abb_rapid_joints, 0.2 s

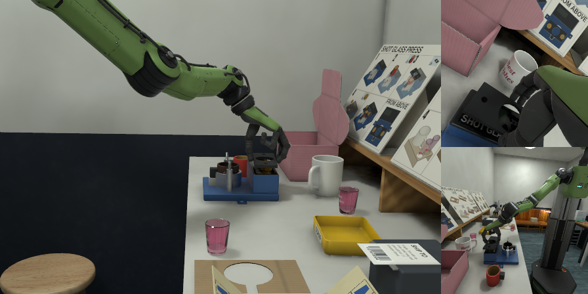R joints 24 39 56 -72 69, 486 -607 97, -2 -1 -100, 11 -99 1, 57, tips 15 10 125, 24 82 125, 7 82 125, -10 42 56. Torso joints 814. Base. Camera -765 -677 383, 97 15 -21, 16 -99 2
MoveAbsJ [24.4,39.4,55.9,-72.1,69.2], vmax, fine, tool0;
g_MoveTo 57.0;
Set_thumb [14.9,9.9,124.6];
Set_index [23.8,81.7,125.4];
Set_middle [6.8,82.0,125.5];
Set_ring [-10.2,42.1,55.9];
Set_torso [814.3];
Set_base [0.0,0.0,0.0];

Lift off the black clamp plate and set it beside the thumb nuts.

g_MoveTo 65.3;
Set_thumb [14.9,3.9,124.6];
Set_index [23.8,88.2,125.4];
Set_middle [6.8,88.5,125.5];
Set_ring [-10.2,41.6,57.9];
